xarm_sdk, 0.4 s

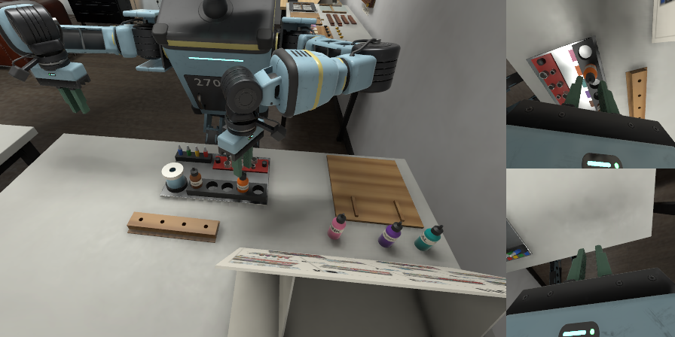R 373 -355 170, 1 0 -100, -5 -100 0, 19. L 499 123 112, 1 0 -100, 87 -50 1, 29. Base. Camera 925 183 543, -70 -5 -71, -10 100 2
right.set_servo_cartesian([372.7, -354.8, 169.5, -179.8, -0.3, -3.0])
right.set_gripper_position(144)
left.set_servo_cartesian([499.2, 123.4, 111.9, 179.7, -0.3, 60.0])
left.set_gripper_position(225)
base.move(0.0, 0.0, 0.0)

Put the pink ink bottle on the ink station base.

right.set_servo_cartesian([372.7, -354.7, 169.5, -179.8, -0.3, -3.0])
left.set_servo_cartesian([525.1, 185.8, 137.1, 179.8, -0.4, 60.0])
left.set_gripper_position(272)
